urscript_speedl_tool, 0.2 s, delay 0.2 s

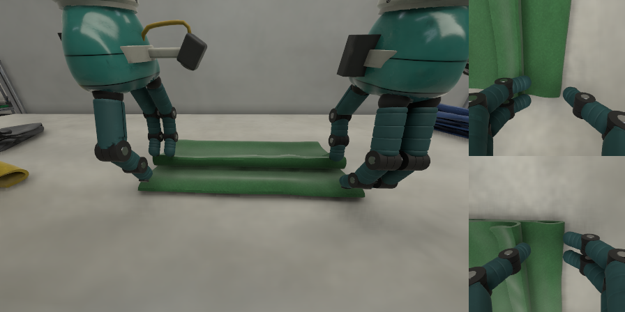R 144 98 188, 1 98 18, -3 18 -98, 35, tips 0 -27 146, 12 26 147, -12 26 147. L -107 94 200, 2 99 16, -5 16 -99, 35, tips 0 27 145, 12 -25 147, -12 -25 147. Base. Head 0 25. Camera 944, 0 42 91, 100 0 0

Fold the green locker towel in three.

speedl(in_tool([0.000, 0.040, -0.004, -0.15, 0.00, 0.00]), a=5) # right
rq_move(184) # right
set_thumb([0.000, 0.000, 0.000]) # right
set_index([0.000, 0.000, 0.000]) # right
set_middle([0.000, 0.000, 0.000]) # right
speedl(in_tool([0.001, 0.040, -0.006, -0.16, 0.01, 0.00]), a=5) # left
rq_move(185) # left
set_thumb([0.000, 0.000, 0.000]) # left
set_index([0.000, 0.000, 0.000]) # left
set_middle([0.000, 0.000, 0.000]) # left
set_base([0.000, 0.000, 0.00])
set_head([0.00, 0.00])
